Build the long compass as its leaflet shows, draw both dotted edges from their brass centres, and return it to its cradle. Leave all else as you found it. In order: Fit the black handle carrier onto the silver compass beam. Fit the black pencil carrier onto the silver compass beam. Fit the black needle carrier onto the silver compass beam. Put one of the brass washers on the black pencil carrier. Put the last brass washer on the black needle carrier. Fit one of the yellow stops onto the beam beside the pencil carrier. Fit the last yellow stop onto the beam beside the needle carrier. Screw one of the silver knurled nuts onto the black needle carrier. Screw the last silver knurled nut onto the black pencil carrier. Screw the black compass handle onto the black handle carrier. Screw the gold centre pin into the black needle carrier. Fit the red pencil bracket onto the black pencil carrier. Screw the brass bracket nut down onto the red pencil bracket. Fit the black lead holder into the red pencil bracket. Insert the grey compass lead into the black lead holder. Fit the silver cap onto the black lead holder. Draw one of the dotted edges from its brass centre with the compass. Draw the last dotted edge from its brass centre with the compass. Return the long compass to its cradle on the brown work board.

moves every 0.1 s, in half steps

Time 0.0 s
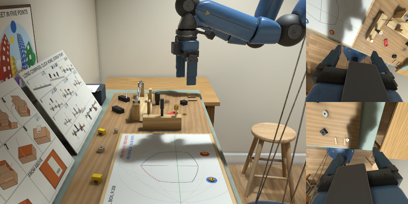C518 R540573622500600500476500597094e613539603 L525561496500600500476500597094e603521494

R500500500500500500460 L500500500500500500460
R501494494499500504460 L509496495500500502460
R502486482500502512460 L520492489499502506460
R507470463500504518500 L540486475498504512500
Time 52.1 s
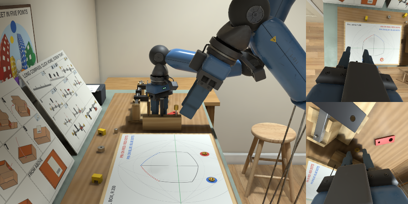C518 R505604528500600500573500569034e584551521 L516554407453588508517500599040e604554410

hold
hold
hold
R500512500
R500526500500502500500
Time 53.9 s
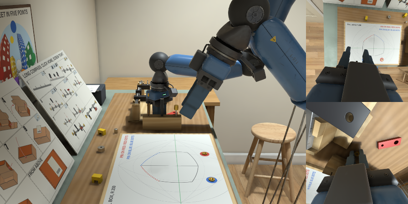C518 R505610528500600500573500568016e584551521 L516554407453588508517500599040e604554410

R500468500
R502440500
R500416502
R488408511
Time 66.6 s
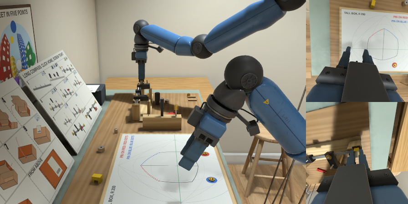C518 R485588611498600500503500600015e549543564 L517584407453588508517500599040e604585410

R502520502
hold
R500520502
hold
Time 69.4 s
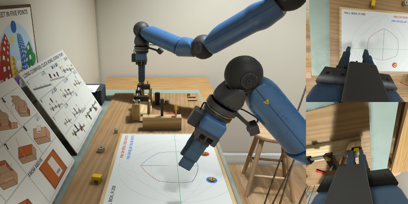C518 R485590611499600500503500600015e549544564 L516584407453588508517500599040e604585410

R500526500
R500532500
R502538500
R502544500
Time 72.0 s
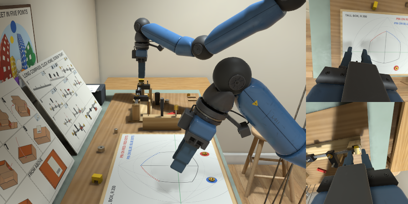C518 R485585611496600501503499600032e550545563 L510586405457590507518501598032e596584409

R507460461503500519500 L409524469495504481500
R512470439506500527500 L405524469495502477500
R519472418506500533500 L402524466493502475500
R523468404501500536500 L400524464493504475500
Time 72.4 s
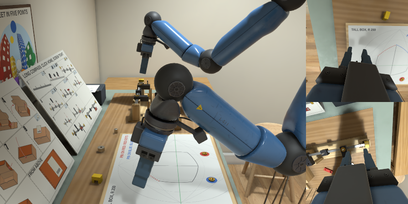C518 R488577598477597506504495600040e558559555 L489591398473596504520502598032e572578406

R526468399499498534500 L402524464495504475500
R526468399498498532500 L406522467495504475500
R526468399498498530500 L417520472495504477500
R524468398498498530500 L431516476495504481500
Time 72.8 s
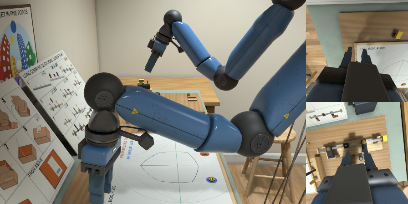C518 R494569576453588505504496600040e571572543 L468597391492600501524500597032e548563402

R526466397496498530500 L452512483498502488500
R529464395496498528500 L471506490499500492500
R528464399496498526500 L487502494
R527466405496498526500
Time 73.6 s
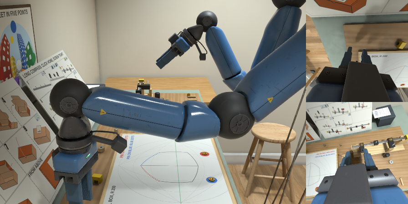C518 R504556539425566503503500600040e592583524 L461598388500600500524500597032e539553400

R502496486
hold
R500500500500500500500
hold
hold
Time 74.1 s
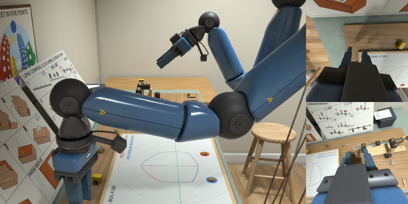C518 R504556537424565502503500600040e593583523 L461598388500600500524500597032e539553400

B500495500
B500484500
B500471501
B500459501
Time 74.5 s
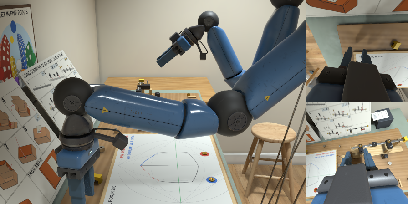C518 R504556544424565503503499600040e593583530 L461599395500600501524499597032e539553406

B500451500
B500448500
B500449501
B500455501
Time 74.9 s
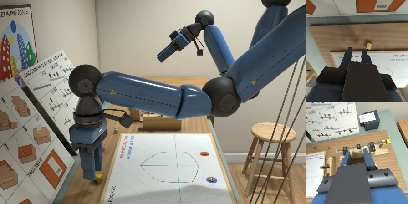C518 R505556569424565502503500600040e594583552 L462598420500600500524500597032e540553429

B500464501
B500476501
B500489500
hold
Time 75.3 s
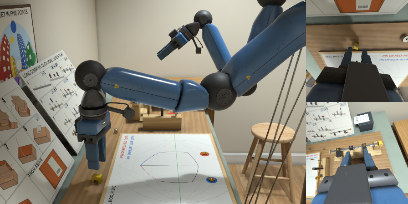C518 R505556578424565502502501600040e594583564 L462598429500600500524500597032e540553440

hold
hold
hold
hold
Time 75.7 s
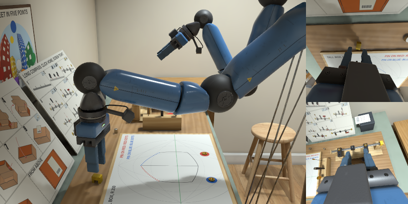C518 R505556576424565502503500600040e594583563 L462599427500600501524500597032e540553440

L499494510 B500500500
L496494512498502500500
L497504506
L498514500
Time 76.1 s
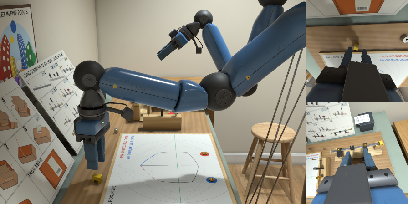C518 R505556577424565502503500600040e594583563 L462599429500600500525500597032e540553441

L500512500
hold
hold
hold
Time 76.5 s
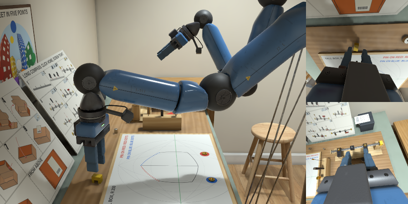C518 R505556577424565502503500600040e594583563 L461600429500600499525501597032e540553441

hold
hold
hold
hold
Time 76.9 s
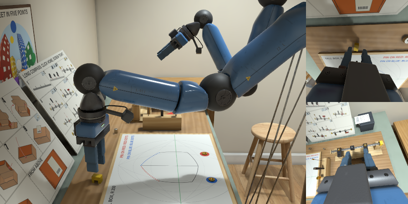C518 R505556577424565502503500600040e594583563 L461600429500600500525500597032e540553441

L501516496500498500500
L501532494
L501534496502498500500
L500526498
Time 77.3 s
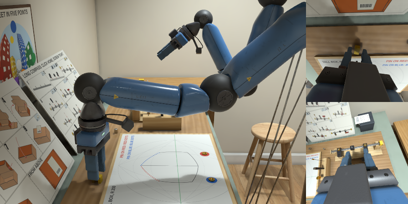C518 R505556577424565502503500600040e594583563 L462606428500600500523500597032e540554440

L502514498
L502504500
hold
L500498500500500500468
hold
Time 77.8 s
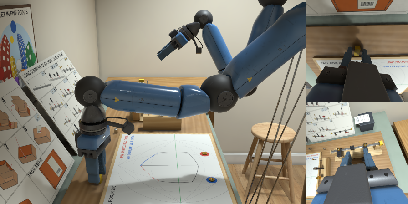C518 R505556577424565502503500600040e594583563 L462607428500600500523500597032e541554440

hold
hold
hold
hold
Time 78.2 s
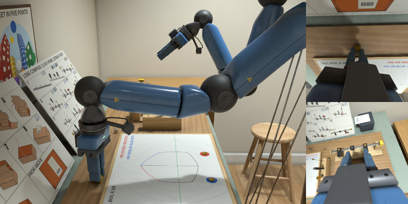C518 R505556577424565502503500600040e594583563 L462607428500600500523500597015e541554440

hold
hold
L500486502
L501470506
L505458525500498500500
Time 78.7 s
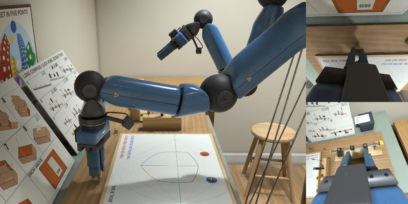C518 R505556577424565502503500600040e594583563 L462603429500600500523500597015e540554440

L510454548
L516462577500496502500
L519474599499494504500
L521480610499494506500
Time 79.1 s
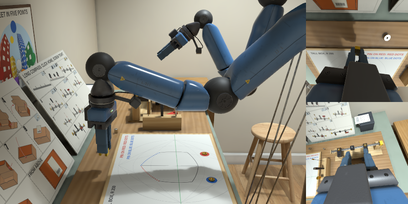C518 R505556577424565502503500600040e594583563 L465595447497600500520501598015e543558448

L521480610501494506500
L521480610503494506500
L521480612505494509500
L521480612505494507500
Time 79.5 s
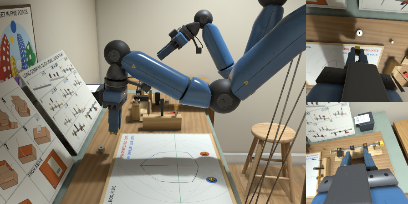C518 R505556577424565502503500600040e594583563 L470591472491600501515500599015e548562458

L521480612503494505500
L521480612504494503500
L521480612506494503500
L521480612506494501500
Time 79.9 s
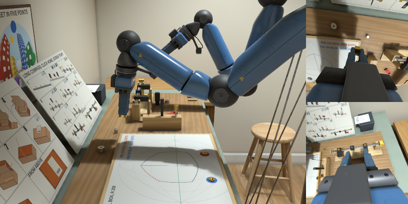C518 R505556577424565502503500600040e594583563 L474587497489599504510497599015e550561469

L523480610504494499500
L525480610503494496500
L523480610503494496500
L521480600501496496500
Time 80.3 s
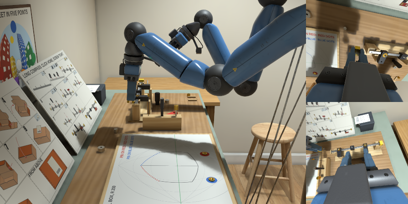C518 R505556577424565502503500600040e594583563 L479582521491599505505496600015e549556481

L518486585499496494500
L516498563497496492500
L512510542495498489500
L507518519495500491500
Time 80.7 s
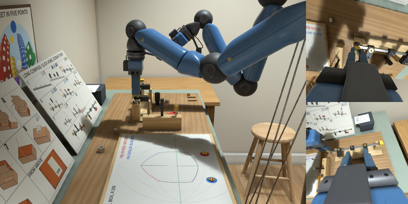C518 R505556577424565502503500600040e594583563 L482583534498600501503499600015e547549490

L503518505497500494500
L502512500
L500504500
hold
hold
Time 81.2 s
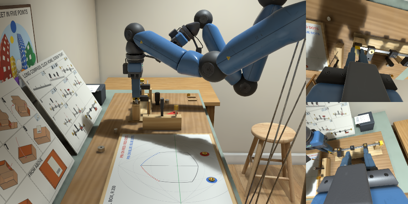C518 R505556577424565502503500600040e594583563 L483585534500600500503500600015e547548491

hold
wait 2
L500510500498500500500
L500520500
L500524500
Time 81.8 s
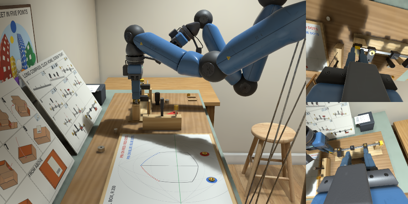C518 R505556577424565502503500600040e594583563 L482588534500600500503500600015e547548491

L502522500
L502514500
hold
hold
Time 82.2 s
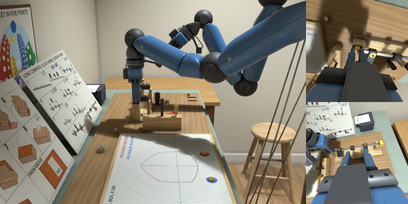C518 R505556577424565502503500600040e594583563 L483590534500600500503500600015e548549491

hold
L500510498
L500518498
L500526498
L500532498
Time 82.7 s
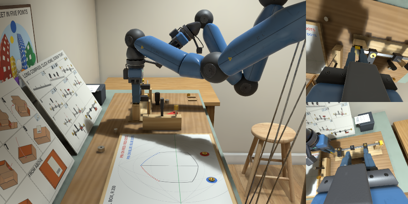C518 R506556576424565502503500600040e594583563 L482591534499600500503500600015e548549491

L500538500
L500544500
L500546500
L500544498
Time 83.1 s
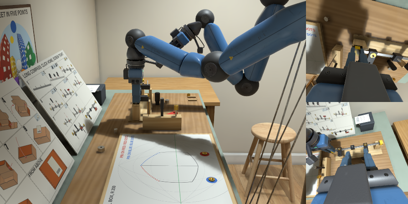C518 R506555576424564502502500600040e595583563 L483591534498600500503500600015e547548491

L500534498
L500522498
L500512500
L502504500
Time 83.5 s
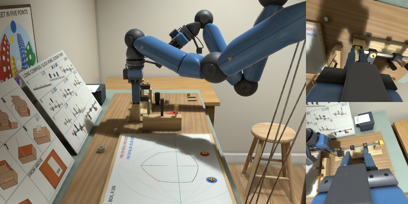C518 R505556577424565502503500600040e594583563 L482591534500600500503500600015e547549491

L502502500
hold
hold
L500500500
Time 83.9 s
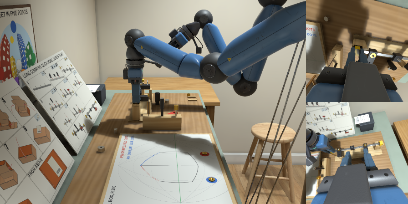C518 R505556577424565502503500600040e594583563 L483590534500600500503500600015e548549491

L500498500500500498513
hold
hold
hold
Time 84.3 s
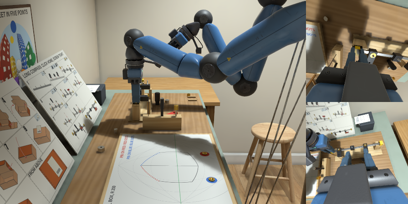C518 R505556577424565502503500600040e594583563 L482590534501600500503500600021e547549491

hold
hold
hold
hold
L500484500500500502500
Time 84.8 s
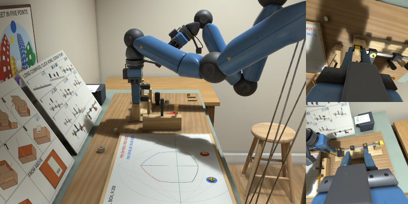C518 R505556577424565502503500600040e594583563 L482590534500600500503500600028e547549491

L500468498501500504510
L497458492501498504500
L491458479502496502500
L480478453502494500500
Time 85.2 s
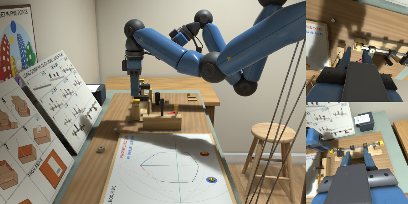C518 R505556577424565502503500600040e594583563 L481581531498600501501499600038e547548490

L470506425500492500500
L463522404498490500500
L458526393498488500500
L457526389498486498500
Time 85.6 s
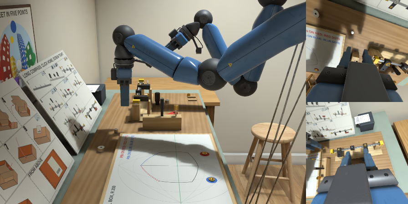C518 R505556577424565502502500600040e594583563 L473586509498600500493499600038e544551480

L459526389498486498500
L459526391498488498500
L459528391498488498500
L460526396500486498500
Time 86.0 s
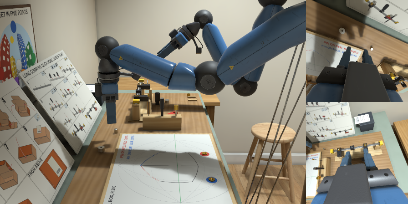C518 R505556577424565502502500600040e594583563 L463592485501600500483500599038e540551468

L465524406500488500500
L471528429500492502500
L482534453500494502500
L491530477
